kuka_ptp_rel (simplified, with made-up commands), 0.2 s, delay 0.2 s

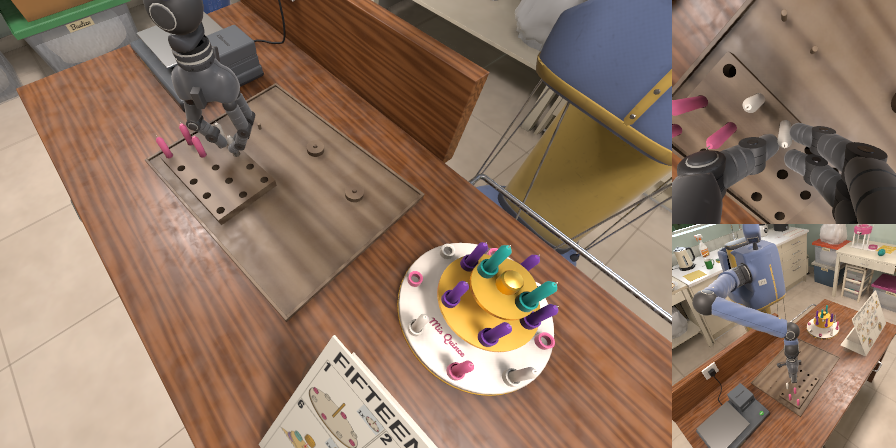R joints 113 42 -126 92 -69 16 -7, 830 -367 81, 0 0 -100, -82 58 1, 8, tips 0 -17 177, 15 15 179, -15 12 178. Torso joints 575. Camera 898 178 594, -26 -43 -86, -85 52 0

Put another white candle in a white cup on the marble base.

PTP_REL {A1 0.35, A2 0.03, A3 0.12, A4 0.12, A5 -0.34, A6 0.20, A7 0.02}
GRIP(0.0)
SET_thumb({thumb_x 0.0, thumb_y 5.5, thumb_z -2.0})
SET_index({index_x 0.0, index_y -5.2, index_z -1.0})
SET_middle({middle_x 0.0, middle_y -1.6, middle_z -1.1})
